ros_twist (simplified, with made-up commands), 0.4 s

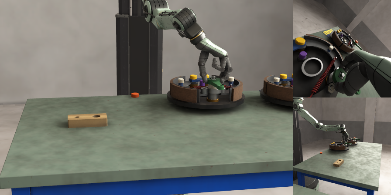R 674 348 952, 10 1 -100, -21 98 -1, 45, tips 19 24 149, 31 88 150, 7 87 150, -13 52 68. Base. Camera 2466 185 1349, -96 -5 -26, -6 100 0

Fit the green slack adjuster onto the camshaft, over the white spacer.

twist: {linear: {x: 0.000, y: 0.001, z: 0.003}, angular: {x: 0.01, y: 0.01, z: 0.00}}
gripper: {position: 0.047}
thumb: {thumb_x: -0.005, thumb_y: -0.081, thumb_z: 0.022}
index: {index_x: 0.006, index_y: 0.043, index_z: 0.011}
middle: {middle_x: 0.000, middle_y: 0.042, middle_z: 0.014}
ring: {ring_x: 0.000, ring_y: 0.000, ring_z: 0.000}
cmd_vel: {linear: {x: 0.000, y: 0.000}, angular: {z: 0.000}}
